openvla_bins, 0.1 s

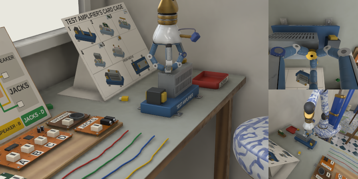R 102 -57 1385, 2 94 33, -85 19 -50, 18, tips 0 -21 132, 12 8 132, -13 8 132. Camera 503, -2 -95 -32

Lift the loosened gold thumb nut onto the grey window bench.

129 128 128 127 88 115 5 128 128 128 128 128 128 128 128 128
